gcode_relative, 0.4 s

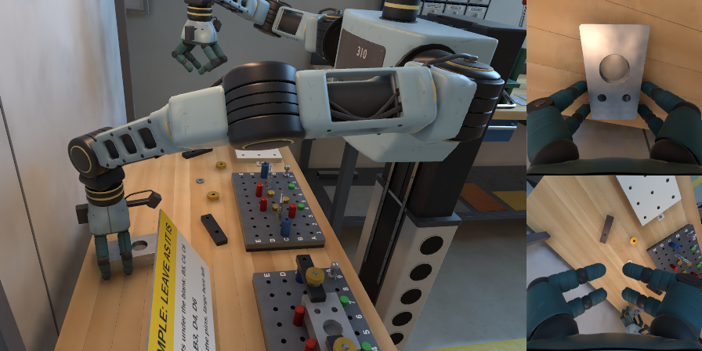R 402 -301 251, 0 0 -100, -82 58 0, 17, tips 19 -17 109, 19 17 109, -19 17 109, -19 -17 109. L 574 107 13, -1 0 -100, -23 97 1, 68, tips 19 42 127, 19 -42 128, -19 -42 127, -19 42 128. Base. Camera 438 671 516, -20 -84 -50, -98 18 9

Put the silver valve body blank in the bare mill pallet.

T1 G91 G1 X0.0 Y0.0 Z0.0 A0.0 B0.0 C0.0 S17.6
T2 G91 G1 X0.0 Y0.0 Z0.0 A0.0 B0.0 C0.0 S54.6
T2 M100 (thumb) 0.0 -7.0 -9.7
T2 M100 (index) 0.0 7.4 -10.6
T2 M100 (middle) 0.0 7.9 -10.8
T2 M100 (ring) 0.0 -7.4 -10.6
